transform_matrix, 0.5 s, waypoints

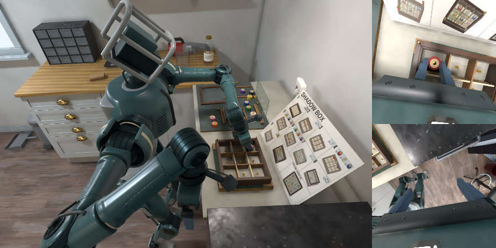R 298 -380 310, 0 1 -100, 0 -100 -1, 110. L 489 66 61, 40 7 -91, 19 -98 0, 29. Base. Camera 355 -660 834, -16 73 -67, 98 17 -5
right matrix: 1.000 0.002 0.001 0.298 0.002 -1.000 0.006 -0.380 0.001 -0.006 -1.000 0.310; gripper: 0.110
left matrix: 0.897 0.192 0.398 0.489 0.177 -0.981 0.075 0.066 0.404 0.003 -0.915 0.061; gripper: 0.029
base: 0.000 0.000 0.000

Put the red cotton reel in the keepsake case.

right matrix: 1.000 0.002 0.001 0.299 0.002 -1.000 0.006 -0.380 0.001 -0.006 -1.000 0.309
left matrix: 0.897 0.192 0.398 0.489 0.177 -0.981 0.074 0.067 0.405 0.004 -0.914 0.056; gripper: 0.044
